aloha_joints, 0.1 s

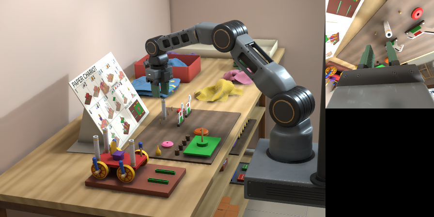R joints 23 43 66 -1 71 9, 585 -221 134, -1 -1 -100, -52 -86 1, 33. Torso joints 408. Base. Camera -94 1675 815, 31 -88 -35, -95 -32 -5
[0.395, 0.753, 1.146, -0.012, 1.247, 0.150, 0.35, 0.408, 0.000, 0.000, 0.000]

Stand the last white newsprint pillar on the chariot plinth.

[0.434, 0.798, 1.097, -0.007, 1.239, 0.112, 0.35, 0.408, 0.000, 0.000, -0.001]
